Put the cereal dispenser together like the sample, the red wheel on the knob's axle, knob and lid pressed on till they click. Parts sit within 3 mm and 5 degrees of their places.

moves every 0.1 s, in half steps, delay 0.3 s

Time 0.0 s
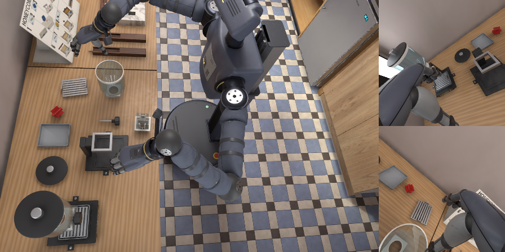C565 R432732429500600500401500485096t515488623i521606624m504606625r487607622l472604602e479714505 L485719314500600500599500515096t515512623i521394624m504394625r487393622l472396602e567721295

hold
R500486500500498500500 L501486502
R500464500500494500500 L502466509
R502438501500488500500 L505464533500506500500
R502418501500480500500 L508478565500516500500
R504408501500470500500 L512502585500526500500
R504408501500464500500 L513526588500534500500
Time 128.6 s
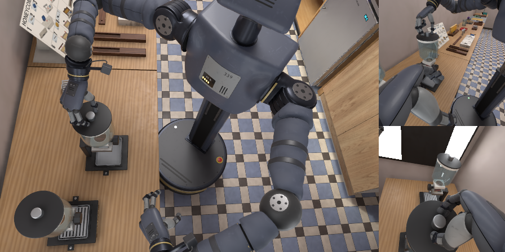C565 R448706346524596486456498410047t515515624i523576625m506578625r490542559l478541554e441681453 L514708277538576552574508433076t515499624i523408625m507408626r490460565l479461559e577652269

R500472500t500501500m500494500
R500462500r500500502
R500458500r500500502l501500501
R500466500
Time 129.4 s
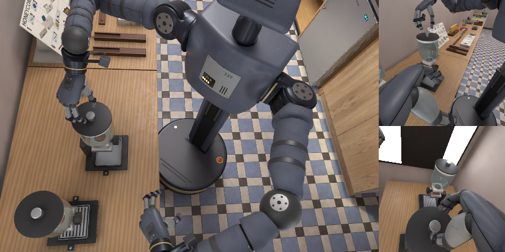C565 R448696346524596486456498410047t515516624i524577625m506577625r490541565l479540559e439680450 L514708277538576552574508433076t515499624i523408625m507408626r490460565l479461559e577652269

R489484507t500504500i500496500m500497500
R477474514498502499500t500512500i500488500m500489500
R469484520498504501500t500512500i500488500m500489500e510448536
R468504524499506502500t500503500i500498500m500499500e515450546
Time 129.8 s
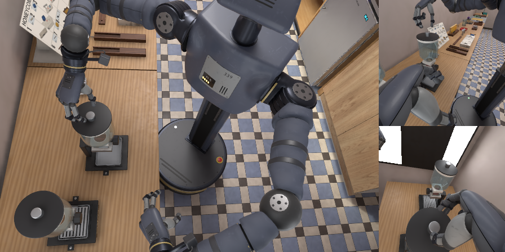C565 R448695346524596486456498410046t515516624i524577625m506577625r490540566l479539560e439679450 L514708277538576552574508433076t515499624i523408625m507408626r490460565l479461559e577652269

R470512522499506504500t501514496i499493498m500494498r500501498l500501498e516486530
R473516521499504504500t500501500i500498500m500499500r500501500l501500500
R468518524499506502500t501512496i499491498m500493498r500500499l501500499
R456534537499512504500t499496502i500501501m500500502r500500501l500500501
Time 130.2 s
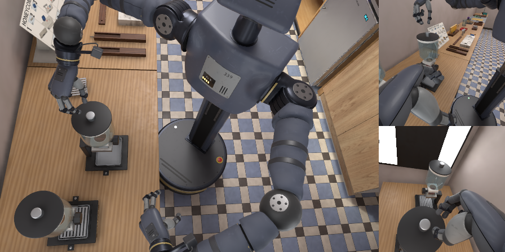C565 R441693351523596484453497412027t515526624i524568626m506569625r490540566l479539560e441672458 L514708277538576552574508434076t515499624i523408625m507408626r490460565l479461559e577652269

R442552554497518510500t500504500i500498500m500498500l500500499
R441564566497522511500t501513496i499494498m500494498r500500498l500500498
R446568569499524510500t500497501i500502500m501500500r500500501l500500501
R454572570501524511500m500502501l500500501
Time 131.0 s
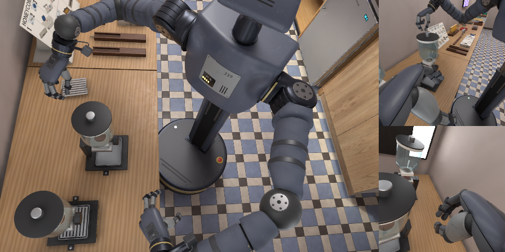C565 R421714372508597478434488426017t515532624i523563625m506563625r490540566l479539559e467707466 L514708277538576552574508434076t515499624i523408625m507408626r490460565l479461559e577651269

R476578572501524511500
R482578574501524511500
R486578573503522511500
R489580572503522511500
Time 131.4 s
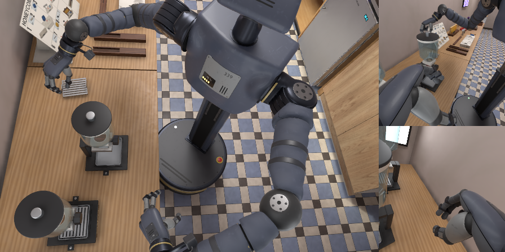C565 R413731387497597477424482437020t515530624i523564625m506564625r490541566l479539559e486716470 L514708277538576552574508434076t515499624i523408625m507408626r490460565l479461559e577651269

R493580573503522511500
R498580575503524511500
R503580574503524511500
R506582571503522511500
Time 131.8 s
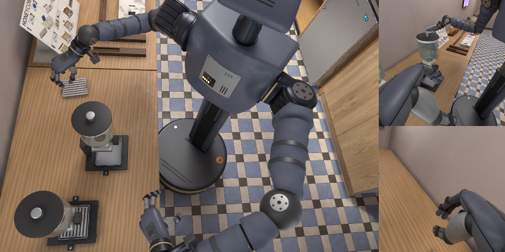C565 R410748403485597479416477451020t515530624i523564625m506564625r490541566l479539559e504721470 L514708277538576552574508434076t515499624i523408625m507408626r490460565l479461559e577651269

R508584569503522509500
R511584568503522509500
R513584562503520509500
R512580550505516506500
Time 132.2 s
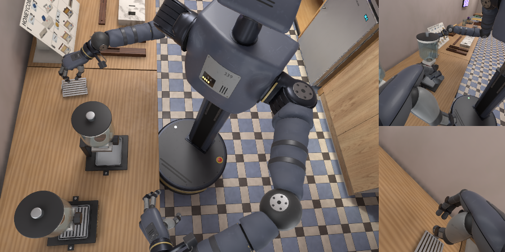C565 R410765419474595485411470465020t515530624i523564625m506564625r490541566l479539559e518724466 L514708277538576552574508434076t515499624i523408625m507408626r490460565l479461559e577651269

R510570536503510503500
R508552523501506502500
R505536512
R501520504
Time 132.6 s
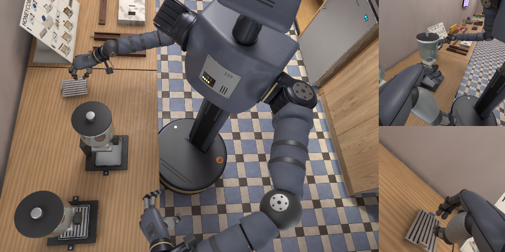C565 R412782431468594491409467476020t515530624i523564625m506564625r490541566l479539559e525727461 L514708277538576552574508433076t515499624i523408625m507408626r490460565l479461559e577651269

hold
hold
hold
R501514498
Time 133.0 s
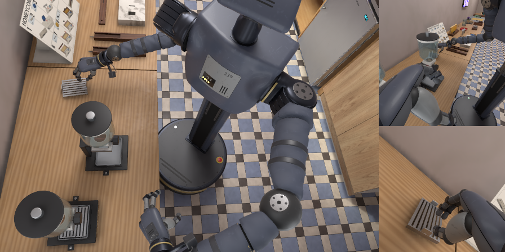C565 R413789434467594491409466478020t515530624i523564625m506564625r490541566l479539559e524727461 L514708277538576552574508434076t515499624i523408625m507408626r490460565l479461559e577651269

R501532498502500501500
R498540499
R499540502
R500534500
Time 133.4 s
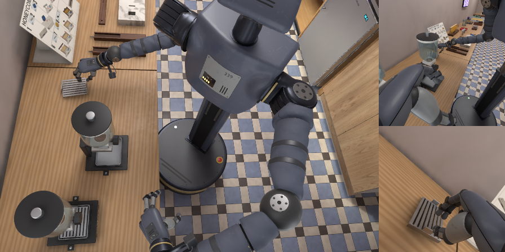C565 R413792433467594492409466478020t515530624i523564625m506564625r490541566l479539559e523728460 L514708277538576552574508434076t515499624i523408625m507408626r490460565l479461559e577651269

R500524500
R500512500
R502504501
hold
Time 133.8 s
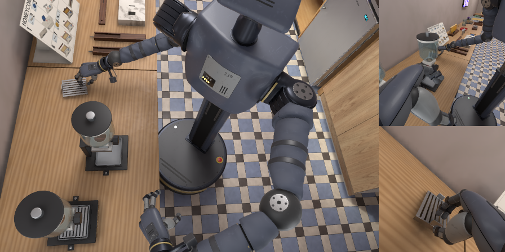C565 R413800433467594492409466477020t515530624i523564625m506564625r490541566l479539559e521729460 L514708277538576552574508434076t515499624i523408625m507408626r490460565l479461559e577651269

hold
Rt500505500i500497500m500496500
Rt500506500i500496500m500495500
Rm500495500
Rt500505500i500496500m500495500
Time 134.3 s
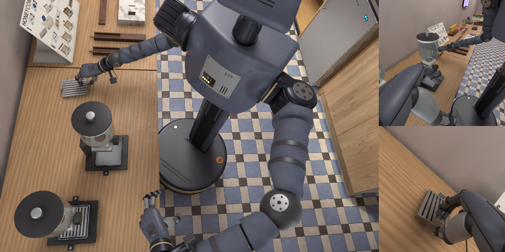C565 R413800433467594492409466477018t515531624i523564625m506564625r490541566l479539559e520729460 L514708277538576552574508434076t515499624i523408625m507408626r490460565l479461559e577651269

Rt500505500i500496500m500495500
Rt500505500i500496500m500495500
Rt500499500i500496500m500495500
Ri500496500m500499499
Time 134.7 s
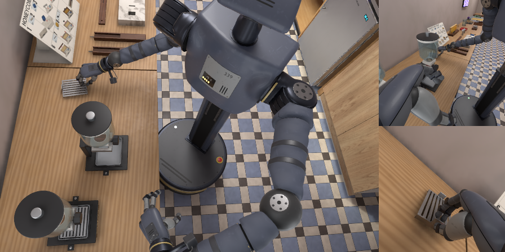C565 R413800433467594492409466477006t515537625i523558625m506557626r490541566l479539559e520729460 L514708277538576552574508434076t515499624i523408625m507408626r490460565l479461559e577651269

Ri500495500m500500499
Rt500502499m500499499
Rt502521492i498492496m499490495r500500498l500500499
Rt505538480i496484491m498482490r500500497l501500497
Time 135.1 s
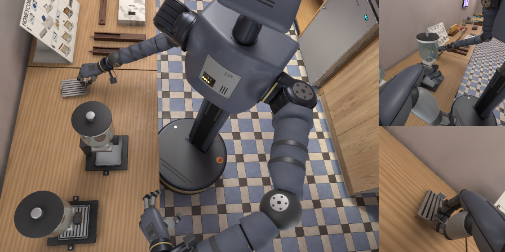C565 R413800433467594492409466477003t515536625i524554626m506554625r490541566l479539559e520729460 L514708277538576552574508434076t515499624i523408625m507408626r490460565l479461559e577651269

R500496500t508547469i495478487m498477485
R500480500499500502500i495477487r500500497l501501497
R500460500498500506500t507543471m497476485r500500497
R502448499498500508500l500500498
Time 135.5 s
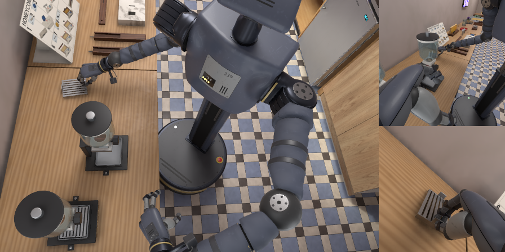C565 R413800433467594492409466477000t515541623i523553625m507553625r490540564l479539557e521729460 L514708277538576552574508433076t515499624i523408625m507408626r490460565l479461559e577651269

R502442501498500508500i495476486r500500497l500500498
R502450501498500508500
R500464500m498476483r500500497l500501498
R500482500
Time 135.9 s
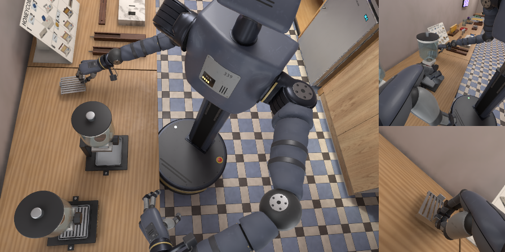C565 R413790433463593491410462478000t515541623i523553625m506553625r490540560l479540554e525727461 L514708277538576552574508433076t515499624i523408625m507408626r490460565l479461559e577651269

hold
R502500501499500502500i495477487r499501499l500501499
hold
hold
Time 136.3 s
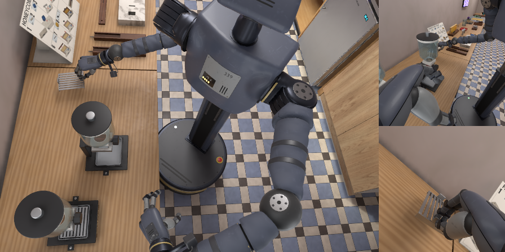C565 R413786433461592491411460478000t515541623i523553625m506553625r491540558l479541552e526726461 L514708277538576552574508433076t515499624i523408625m507408626r490460565l479461559e577651269

R507482492501496502500t507542472r500501499l500501499
R516466482501492502500
R534464464503482503500
R548474450505472504500m498475483r500501499
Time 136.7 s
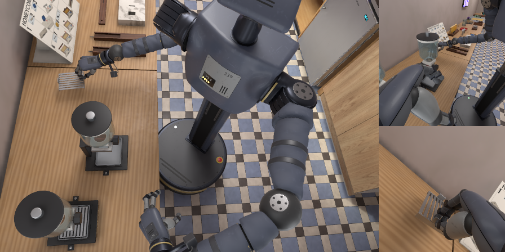C565 R414785433461591490411459477000t515541623i523553625m506553625r490541557l478542552e527726462 L514708277538576552574508433076t515499624i523408625m507408626r490460565l479461559e577651269

R552484445507466504500
R552494445507466504500
R550500446507466506500
R550502446507464506500
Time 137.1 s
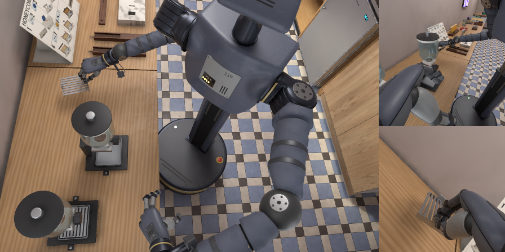C565 R422779423461591487418459460000t515541623i523553625m506553625r490542556l478542551e530719469 L514708277538576552574508433076t515499624i523408625m507408626r490460565l479461559e577651269

R550502446507464506500
R550504446505464506500
R547506447501464504500
R545506449499464504500
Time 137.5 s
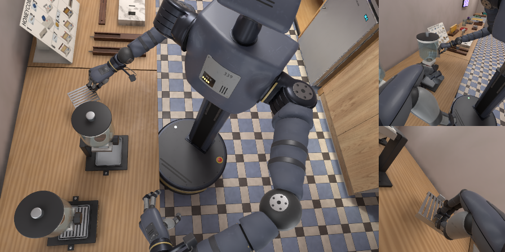C565 R432779413461591483431459441000t515541623i523553625m506553625r490543556l478542551e527713476 L514708277538576552574508433076t515499624i523408625m507408626r490460565l479461559e577651269

R544506451498464501500
R542508452498462499500t506542473m498475482
R539508453497462497500
R537508455495464496500
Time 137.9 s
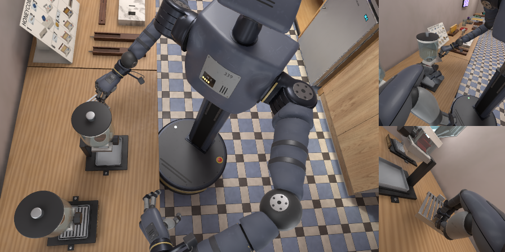C565 R443781400465589473453458423000t515541623i523553625m506553625r490543556l478542551e513705484 L514708277538576552574508433076t515499624i523408625m507408626r490460565l479461559e577651269

R537508455495464494500
R535508454495464494500
R533508453495464494500
R531510453496464493500
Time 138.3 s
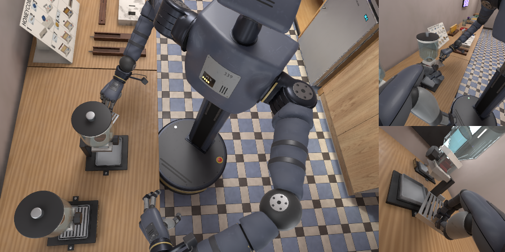C565 R451783391474590464471457414000t515541623i523553625m506553625r490543556l478542551e498701485 L514708277538576552574508434076t515499624i523408625m507408626r490460565l479461559e577651269

R530512450496464493500
R526514449497466495500m498474481
R517516449497472495500
R509518450497478495500
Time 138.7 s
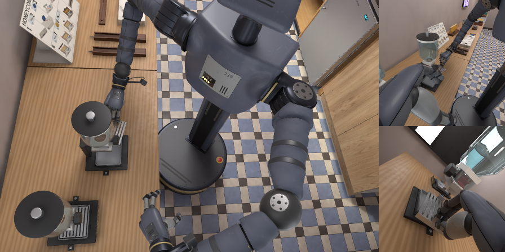C565 R459786379491589456496455411000t515541623i523553625m506553625r490543556l478542551e472698477 L514708277538576552574508433076t515499624i523408625m507408626r490460565l479461559e577651269

R497516461499486498500
R491512474
R493506489500498500500
R499500498
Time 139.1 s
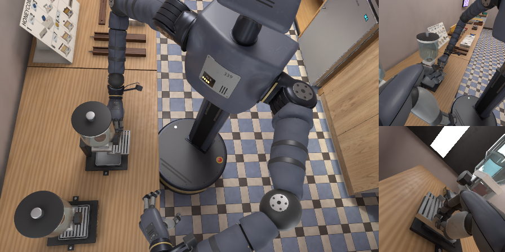C565 R462790369501589454509454412000t515541623i523553625m506552625r490543556l478542551e460701466 L514708277538576552574508433076t515499624i523408625m507408626r490460565l479461559e577651269

hold
hold
R493500496494500500500
R484502489492498500500t505541473m498474480
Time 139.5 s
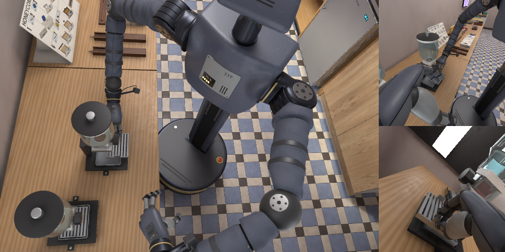C565 R461791367501589455510455411000t515541623i523553625m506552625r490543556l478542551e459701464 L514708277538576552574508433076t515499624i523408625m507408626r490460565l479461559e577651269

R475502486494498500500
R469502484496500501500
R465502483
R467502484498500499500
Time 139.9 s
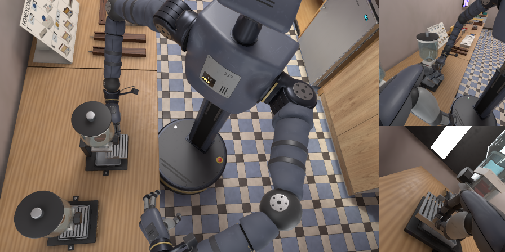C565 R458791365502587451511451413000t515541623i523553625m506552625r490543556l478542551e458702462 L514708277538576552574508434076t515499624i523408625m507408626r490460565l479461559e577651269

R474502488498500499500
R485506493
R495514496504500501500
R499518496510500501500
